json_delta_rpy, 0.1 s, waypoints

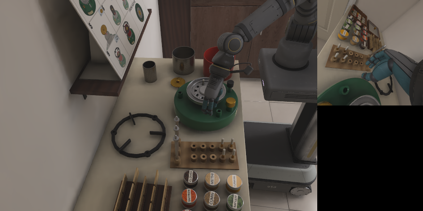R 398 403 147, 0 0 -100, 49 87 0, 24, tips 12 21 105, 20 58 106, 5 58 105. Base. Camera 427 1001 775, 17 -68 -71, -98 -16 -9

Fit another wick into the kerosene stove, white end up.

{"arm": {"position": {"x": -35.9, "y": 91.1, "z": -28.5}, "rotation": {"roll": 0.5, "pitch": -0.3, "yaw": 0.0}, "grip": 0.31, "thumb": {"thumb_x": 0.1, "thumb_y": -0.5, "thumb_z": 0.0}, "index": {"index_x": 0.0, "index_y": 0.8, "index_z": 0.0}, "middle": {"middle_x": 0.0, "middle_y": 0.5, "middle_z": -0.1}}, "base": {"forward": 0.0, "left": -0.9, "turn_left": 0.0}}
